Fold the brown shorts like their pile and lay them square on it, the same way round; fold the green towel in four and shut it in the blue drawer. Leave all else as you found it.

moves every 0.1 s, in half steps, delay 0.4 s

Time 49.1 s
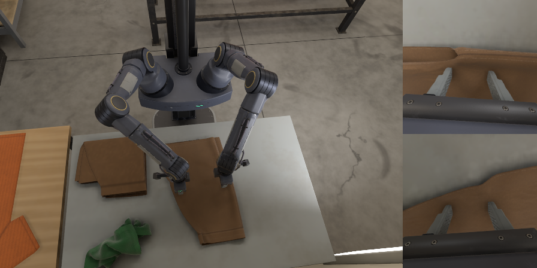C564 R486799333500600500484500599058e430702372 L534799341500600500517500401063e557686393

hold
hold
hold
R499506504500500500493 L501508504500502500493
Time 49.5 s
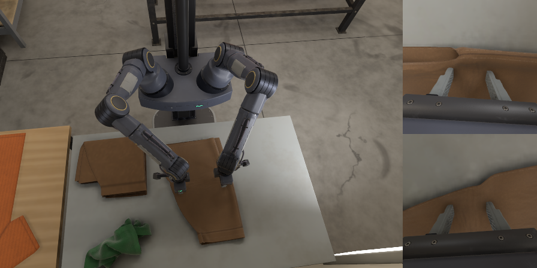C564 R486799333500600500484500599057e430702372 L534799341500600500517500401058e557686393

hold
hold
hold
R499506502499500502494 L501508504500500500494
hold
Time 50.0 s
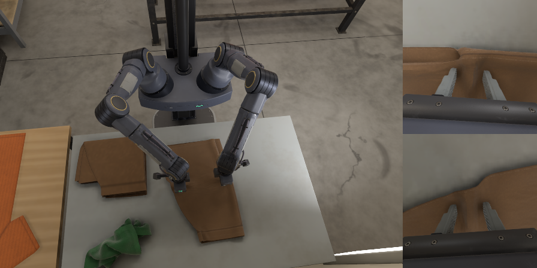C564 R486799333500600500484500599045e430702372 L534799341500600500516500401046e558686393

R499506502500500500500
L501508502
R499506504500500500494 L501508502501500498493
hold
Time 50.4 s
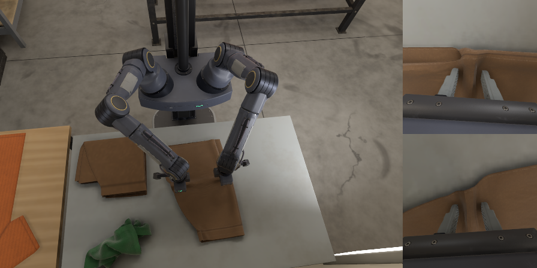C564 R486799333500600500484500599040e430702372 L534799341500600500516500401041e558686393

hold
hold
R498506501500500500493 L501508504500500500493
hold
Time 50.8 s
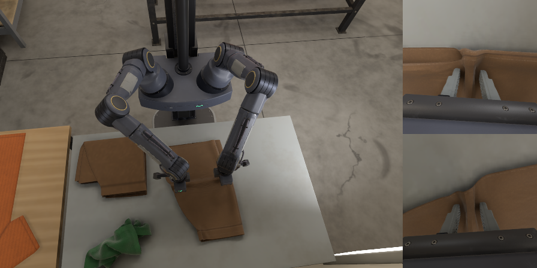C564 R486799333500600500484500599035e430702372 L534799341500600500516500401035e557686393

hold
hold
R499506504500500500494 L501508504502500501494
hold
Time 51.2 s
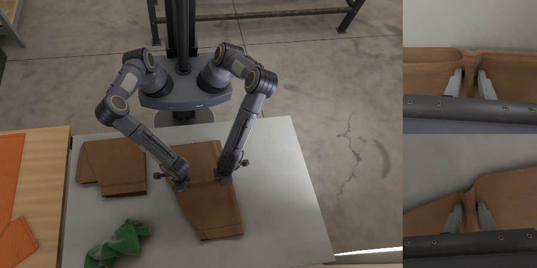C564 R486799333500600500484500599028e430702372 L534799341500600499516499401029e557686393

hold
hold
R499506502500500500492 L501508504500500500493
hold
hold
